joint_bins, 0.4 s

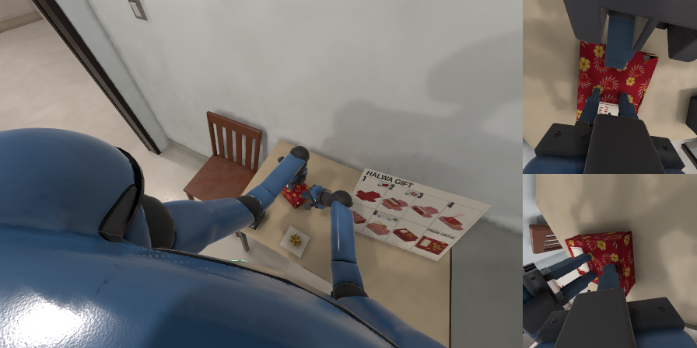R joints -14 10 81 31 -66 35, 547 10 60, 29 56 -78, -35 -69 -63, 0. L joints -14 28 63 4 -91 -103, 576 73 58, -3 -6 -100, -89 46 -1, 36. Torso joints 733. Base. Camera 91 28 866, 50 23 -84, 42 -91 0

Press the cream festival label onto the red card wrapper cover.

128 127 135 127 123 130 0 125 127 136 126 122 131 71 128 128 128 128
